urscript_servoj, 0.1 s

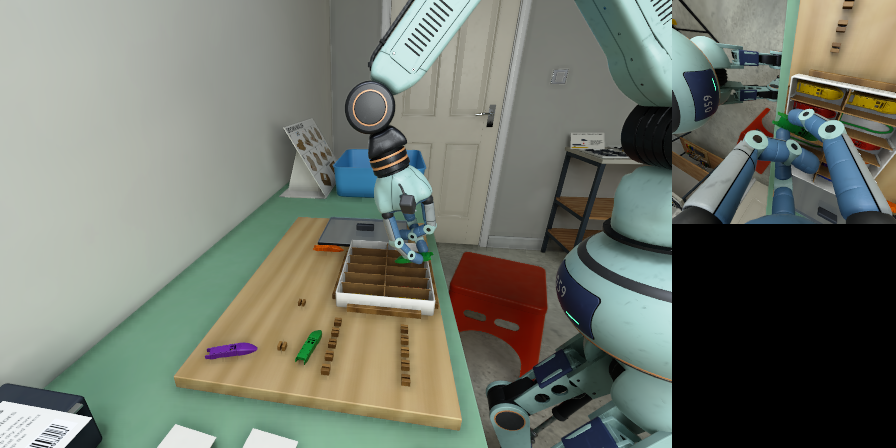R joints -10 26 110 3 60 29, 345 83 926, -39 0 -92, 86 -35 -36, 22, tips 0 27 106, 14 6 150, -13 6 149. Torso joints 274. Base. Camera 378 592 1181, 21 -90 -39, -97 -22 -2
servoj([-0.1798, 0.4463, 1.9117, 0.0506, 1.0405, 0.5049])
rq_move(215)
set_thumb([0.000, 0.027, 0.106])
set_index([0.014, 0.006, 0.150])
set_middle([-0.013, 0.006, 0.149])
set_torso([0.274])
set_base([0.000, 0.000, 0.0000])

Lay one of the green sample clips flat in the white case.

servoj([-0.0832, 0.5013, 1.8515, 0.0109, 1.1301, 0.1581])
rq_move(242)
set_thumb([0.000, 0.027, 0.105])
set_index([0.008, 0.005, 0.148])
set_middle([-0.007, 0.005, 0.147])
